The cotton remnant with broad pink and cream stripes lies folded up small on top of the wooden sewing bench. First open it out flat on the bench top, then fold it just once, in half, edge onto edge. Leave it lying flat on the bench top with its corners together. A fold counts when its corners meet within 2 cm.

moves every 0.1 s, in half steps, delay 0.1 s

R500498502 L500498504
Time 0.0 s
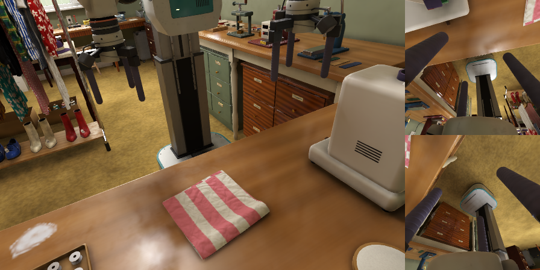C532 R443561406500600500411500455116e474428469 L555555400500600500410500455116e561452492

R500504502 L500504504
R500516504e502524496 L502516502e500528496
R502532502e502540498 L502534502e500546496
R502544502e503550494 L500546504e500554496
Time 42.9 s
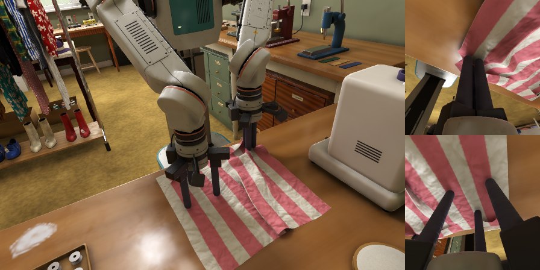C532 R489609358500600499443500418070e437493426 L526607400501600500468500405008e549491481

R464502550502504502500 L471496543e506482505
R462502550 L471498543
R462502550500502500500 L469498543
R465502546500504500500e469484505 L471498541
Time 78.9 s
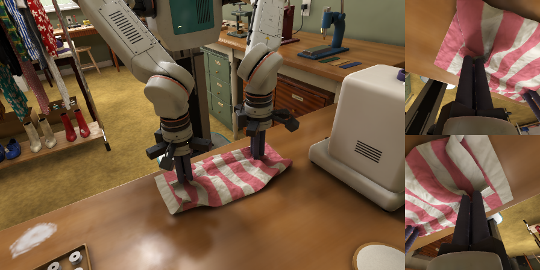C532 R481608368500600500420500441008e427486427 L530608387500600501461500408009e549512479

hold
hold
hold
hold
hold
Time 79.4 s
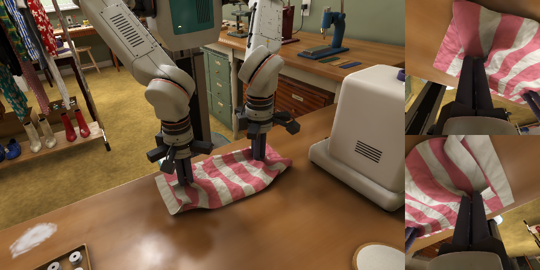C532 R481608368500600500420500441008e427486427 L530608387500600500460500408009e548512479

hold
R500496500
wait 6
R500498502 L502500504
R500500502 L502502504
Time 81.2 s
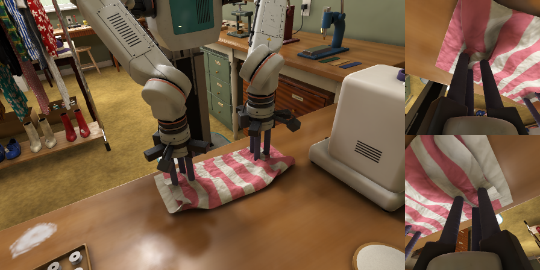C532 R479609369500600500419500441037e426485428 L532609390500600499460499408033e553507479

R488504519502500500512 L510502523500500500509
R486504519 L510502523
R486504519500500500512 L510502521502500500508
R486504519 L508502523
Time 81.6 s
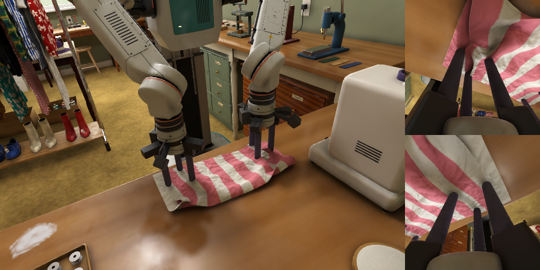C532 R477609373500600500419500441067e423483429 L534609394500600499460499408054e558502481

R488504515 L508502521
hold
R495504508
hold
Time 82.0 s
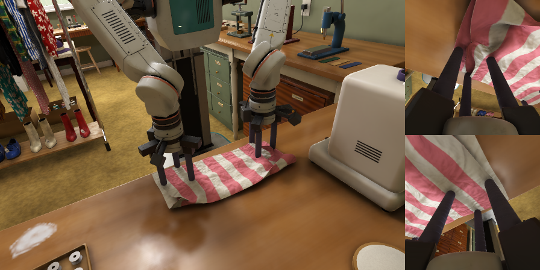C532 R475609374500600500419500441067e422482429 L535609396500600499460499408054e560500481

hold
hold
L505478509502494500500
R497504508 L511458511502486498500
R495504511 L520464516500474498500
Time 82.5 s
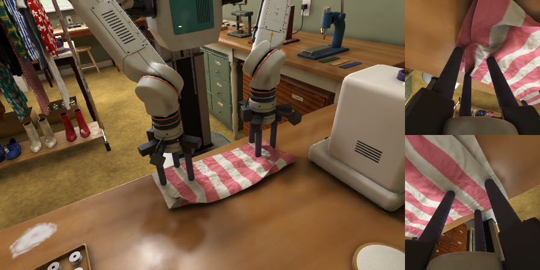C532 R475609374500600500419500441067e422482429 L535607397500600500462500408054e560498482

R495504513 L527486525502464496500
R495504513 L533498526502462496500e513492505
R495504511 L528504521502466498500
R497504510 L519512514502480498500
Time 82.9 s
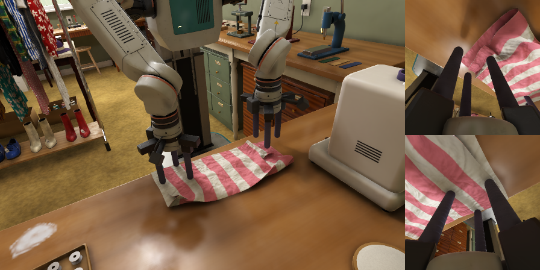C532 R474609376500600500419500441067e421481429 L540603401503600501485502401054e562491483

L505520507
L498522502500500500500
L500518502
L502510502
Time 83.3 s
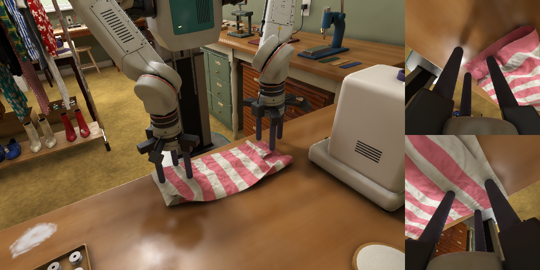C532 R474609376500600500419500441067e421480430 L542607402503600502494503400054e562493483

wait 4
L502502504
L502504504
hold
L504504504
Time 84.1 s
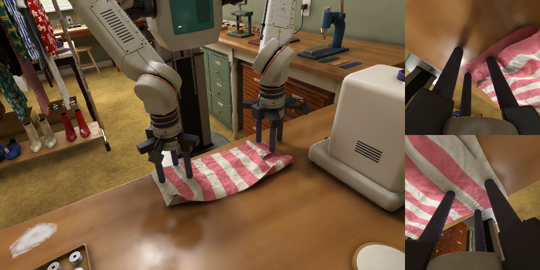C532 R474609376500600500419500441067e421480430 L543608402503600502494502400054e563494483

L509504507
L517504512
L521504514
L523504515
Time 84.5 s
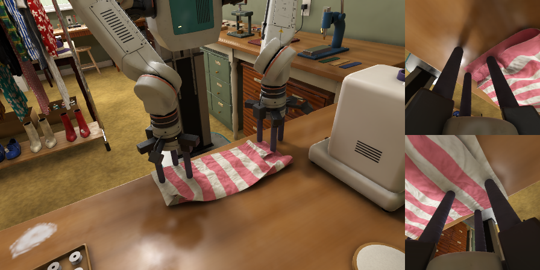C532 R474609376500600500419500441067e421480430 L544608403502600502494502400054e565493484

L523504515
L523504515
L521504514
L517504512
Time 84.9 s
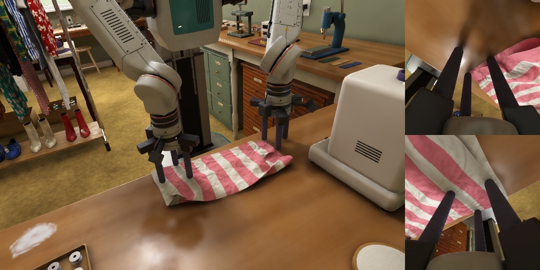C532 R474609376500600500419500441067e421480430 L548608405502600502494502400054e567491485

L511504509
hold
hold
hold
hold
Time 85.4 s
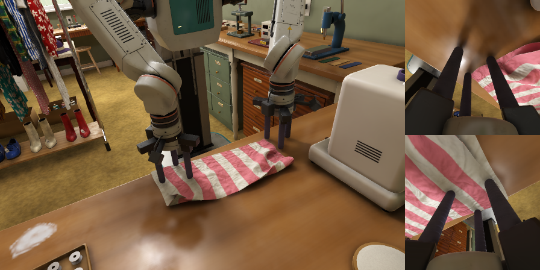C532 R474609376500600500419500441067e421480430 L550608406502600502494502400054e568491485

R500504500500498502500
R502504496500496502500
R503504490500494500500
R505504487500492500500
R506504485500492500500
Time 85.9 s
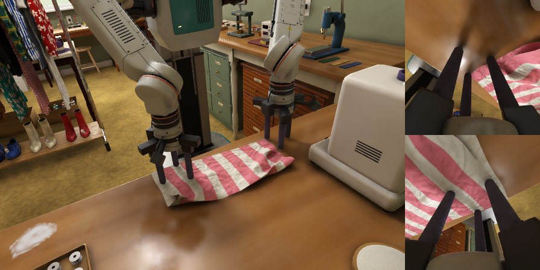C532 R475609375500600500421500438067e422482429 L550608406502600502494502400054e568491485

R505504489500494500500
R503504492
R502504496
R500504498500498500500
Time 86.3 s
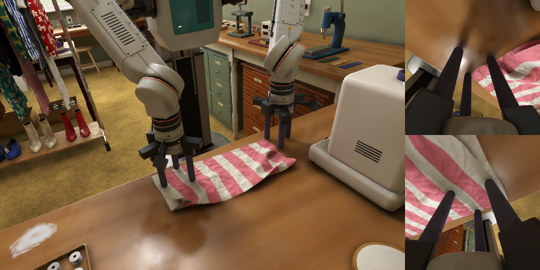C532 R476609372500600500423500436067e422483428 L550608406502600502494502400054e568491485

hold
R500504502
hold
L500484500
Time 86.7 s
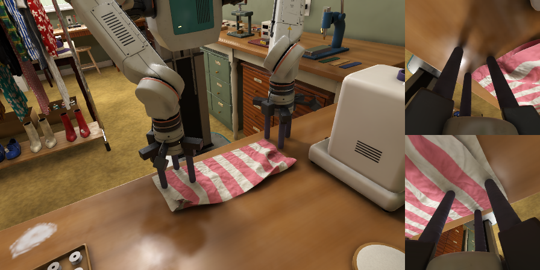C532 R476609372500600500424500436067e422484428 L550608406502600502494502400054e568491485

L496460500500504498500
L481450488500516500507
L465462472500532502500
L454478461500542502512
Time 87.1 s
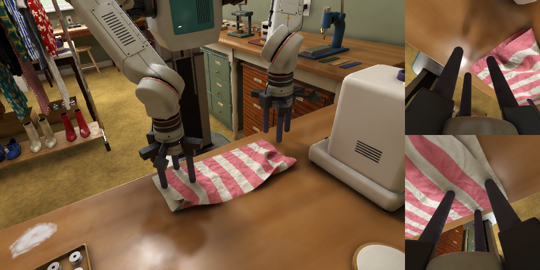C532 R476609372500600500424500436067e422484428 L547601404502600501485502401054e567487486

L450482456500546502500
L452480459500544502504e466548482
L456482463500540502500e465548486
L471488475498528502500
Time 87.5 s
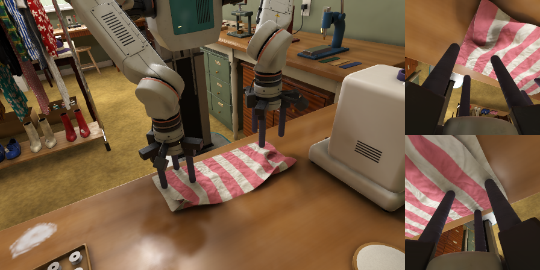C532 R476609372500600500424500436067e422484428 L536597394501600501453502412070e560494482

L487494491498512500500
hold
hold
hold
hold
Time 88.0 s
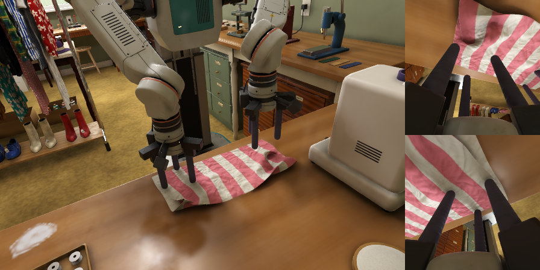C532 R476609372500600500424500436067e422484428 L533596392501600501445501416070e556497481

hold
L500500502
hold
L500498502
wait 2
L500516500500486502503
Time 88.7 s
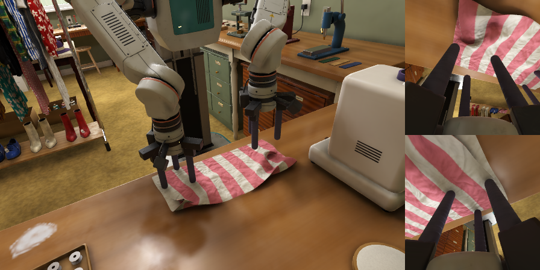C532 R476609372500600500424500436067e422484428 L533596391501600501445501416070e556498481

L500532498500472504500
L500536500500476502500
L502528500498486500500
L500524502
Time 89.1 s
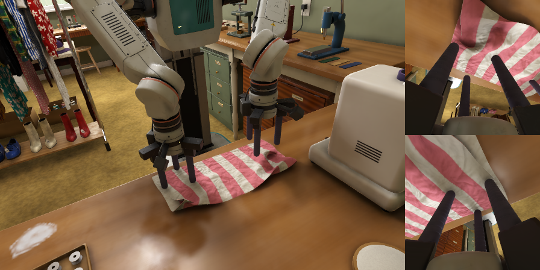C532 R476609372500600500424500436067e422484428 L533602391500600501459500409073e554502480

L502522502
L502522502
L500518502
L500510504
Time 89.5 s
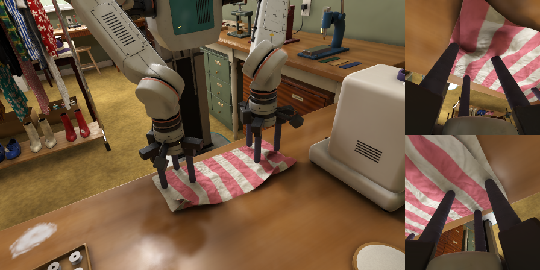C532 R476609372500600500424500436067e422484428 L533608391500600500460500408073e553506480

hold
hold
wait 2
R500504504500498502492
R496504504 L500500502
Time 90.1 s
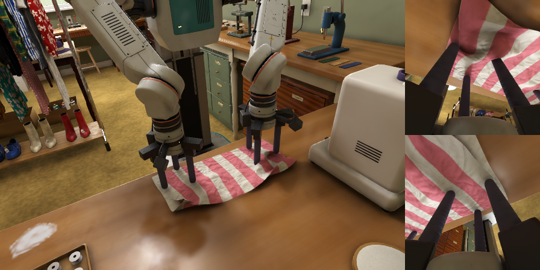C532 R476609372500600500424500436067e422484428 L533609391500600500460500408073e553506480

R493504505500500500490 L502502502
R491504505500500500493
R489504507500500500490 L502504502500500500506
R491504507 L504504502
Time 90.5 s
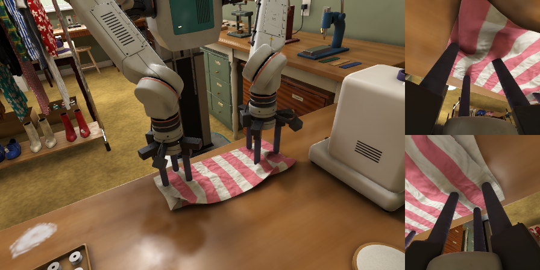C532 R475609372500600500424500435053e422483429 L533609391500600500460500408073e553506479

R493506505 L506504503500500502513
L508504503
R495506506500500502508 L510504503500500500506
R497506508 L510504503
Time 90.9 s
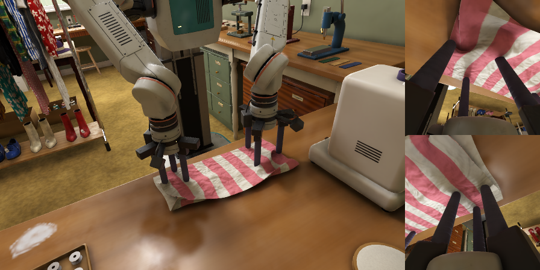C532 R474609372500600500424500435046e421483429 L534609390499600500460500408086e553507480

R497504512502500500514 L508504503500500500507
R498504514 L510504503
R500504514500500500507 L510504503500500500506
R500504514 L510504503
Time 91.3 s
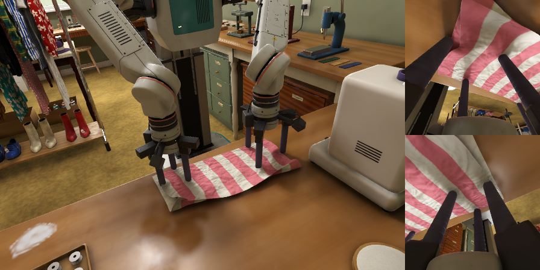C532 R474609373500600500424500436060e421482429 L535609390500600500460500408098e554507480

R501504512 L510504503
hold
L504506504
R499504506
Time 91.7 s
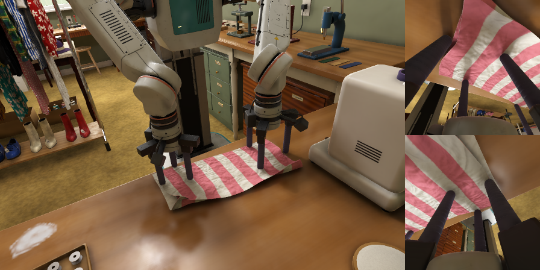C532 R474609375500600500423500436067e421481429 L536609390500600500460500408104e554507480

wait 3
R499472506 L503474506
R497440506500498500512 L503442508500502502503
R489422505 L504420523
R475422509500500502527e468466519 L501420542500500500506
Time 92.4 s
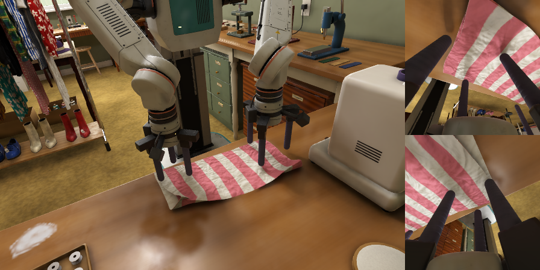C532 R474603375500600500424500435067e419477431 L537603390500600500460500408105e556502480

R465428508 L502428557
R459436506 L503436565e541426533
R455442507502500500514 L505440567502500500503
R455440507 L505440569
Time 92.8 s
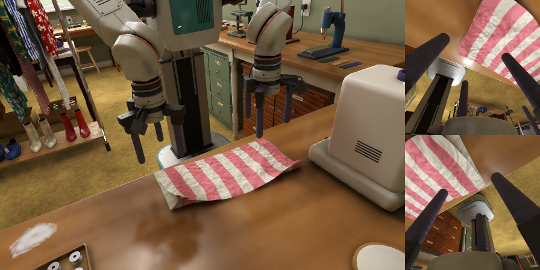C532 R466587376500600499424499435094e410469436 L537588401500600500460500408111e564481487

R459444508500500500508 L505446565
R465454506 L504456555
R477470506 L504470537
R492486503 L502486516
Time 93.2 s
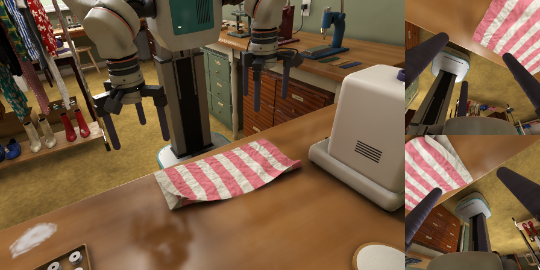C532 R457576377500600500424500435116e400464443 L538576414500600500460500408114e570466496

hold
hold
hold
R523516488500518500485e535514478
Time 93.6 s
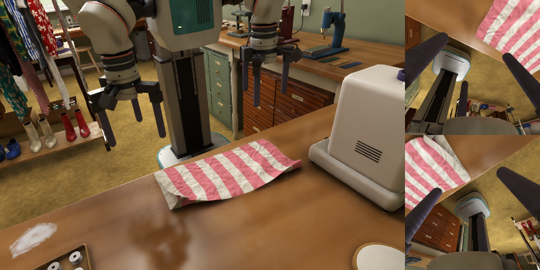C532 R456575377500600500424500435116e399463443 L538575416500600501460500408114e570465497

R547534471500536500467e569524461 Le508510497
R561548460500544502500e589532455
R567552457498548500467
R567552457498550500500
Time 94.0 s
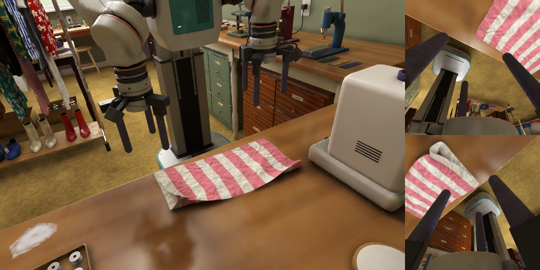C532 R464581372499600501411500453083e411466437 L538575416500600501460500408114e571465497

R565550457498550500481
R563546461498548500500
R556544464498542500494
R541538472498532500500
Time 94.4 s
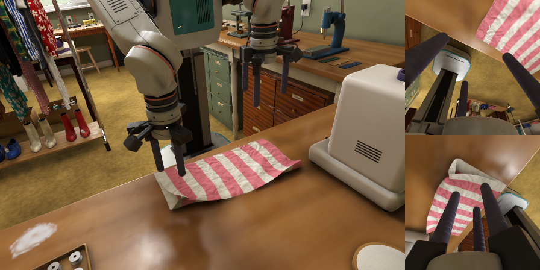C532 R478593362499600501401499489048e431476431 L538575416500600501460500408114e571465497

R524532481496520498500
R505528487496510498500 L500498504
R493528489
R489528493
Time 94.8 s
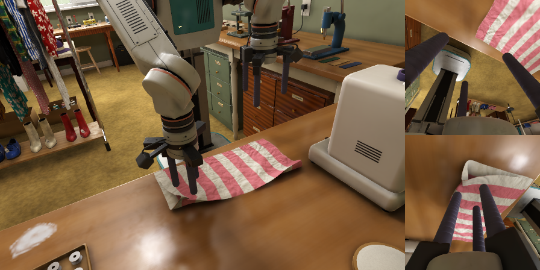C532 R484602356500600500400500506042e440487428 L538575416500600501460500408114e571465497

R491526493
R492522495
R496516498
R498508502
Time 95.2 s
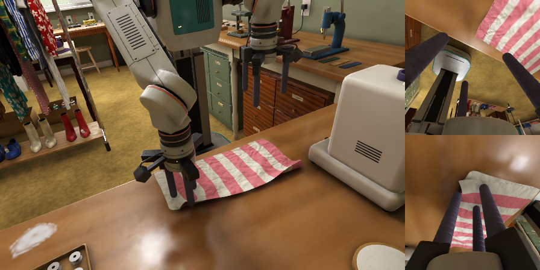C532 R482607354500600500400500506042e440490427 L538575416500600501460500408114e571465497

hold
hold
R500500502
Re500518496
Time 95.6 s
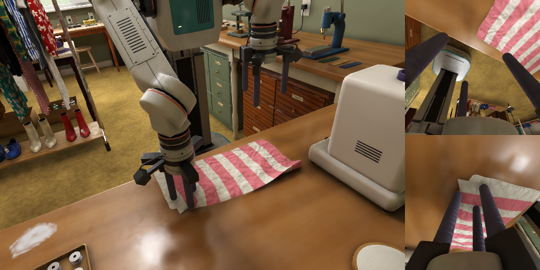C532 R482608354500600500400500506042e440491427 L538575416500600501460500408114e571465497

hold
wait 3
R500500504500500500507
R498500500
R496500498500500500513
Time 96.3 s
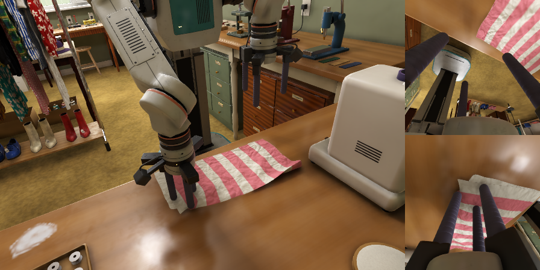C532 R482608354500600500400500506042e440492427 L538575416500600501460500408114e571465497

R496502496
R496500496
hold
R500502502
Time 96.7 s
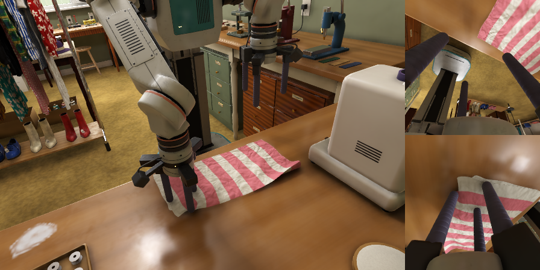C532 R481609353500600500400500506055e440493426 L538575416500600501460500408114e571465497

R500502504
hold
hold
R500468504
R497438506502498500514
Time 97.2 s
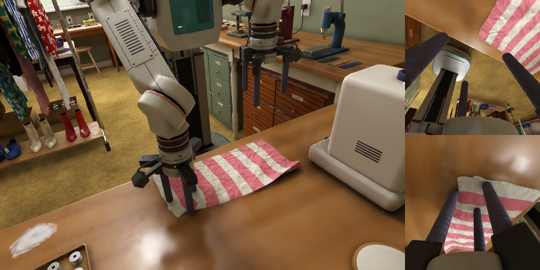C532 R481608353500600500400500506055e440493426 L538575416500600501460500408114e571465497

R480418514500492500500
R461420528500482500533
R444424536502476500500
R433434539502472500518e425450520
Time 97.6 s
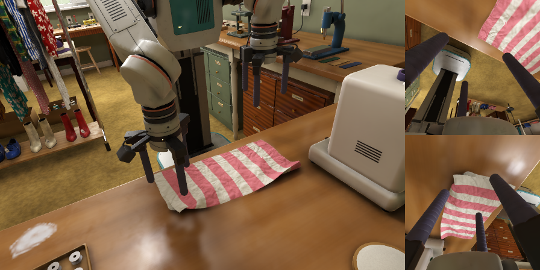C532 R475592356500600500400500497088e433480429 L538575416500600501460500408114e571465497

R435442539502472500500e423458524
R440448538502474500511e433466525
R450456533502478502500e447476520
R463466526502484502500
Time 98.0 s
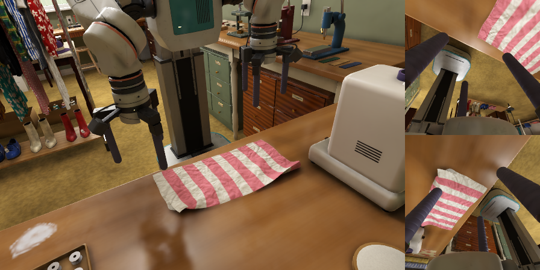C532 R462580364501600500403501477116e416468436 L538575416500600501460501408114e571465497

R480480516
hold
R500498502500498500500
hold
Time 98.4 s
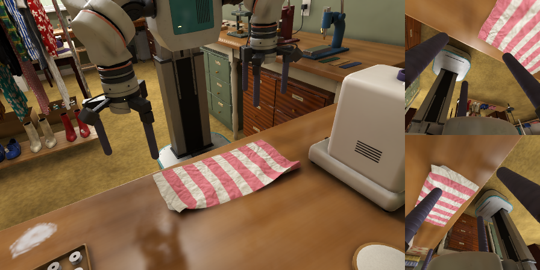C532 R458577366500600501404500472116e410465438 L538575416500600501460500408114e571465497

hold
hold
hold
hold
hold
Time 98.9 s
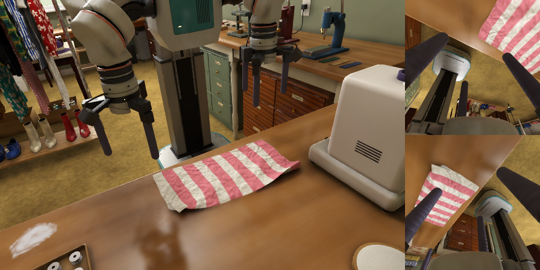C532 R458577366500600500404500471116e409465438 L538575416500600501460500408114e571465497

R500496504
hold
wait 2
R499520524500482500489
R497542546500462500477
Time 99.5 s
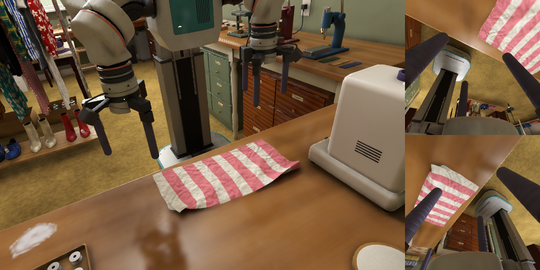C532 R458577367500600500405500470116e408465439 L538575416500600501460500408114e571465497

R496552556500454500500
R498550556500452500464
R498552558500452500500e474526495
R496552556500454500491e474530495
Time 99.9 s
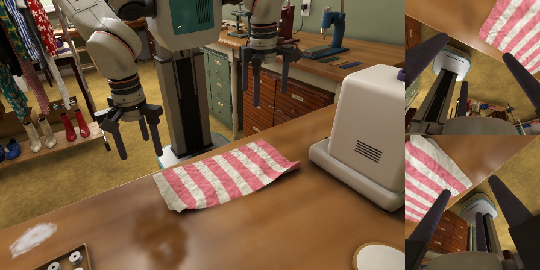C532 R457588377500600501418500442079e404468439 L538575416500600501460500408114e571465497

R495550550500458500500e481528494
R497542542500464500500e487524493
R499534528500478500500
R498530514500490500500
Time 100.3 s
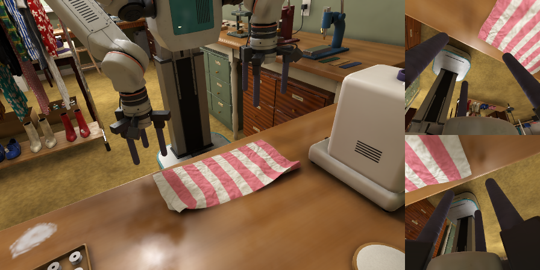C532 R456599387500600500441500419070e399473438 L538575416500600501460500408114e571465497

R499528506
R502526502
R502524504
R500518504
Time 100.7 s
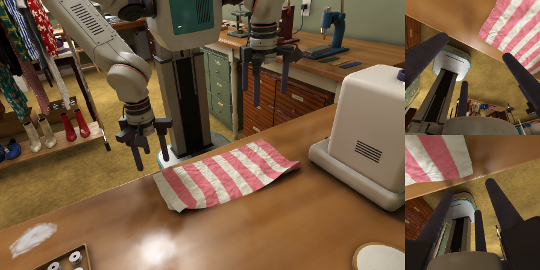C532 R456606389500600501445500416070e400476436 L538575416500600501460500408114e571465497

R500508502
hold
R500498502
R500498502
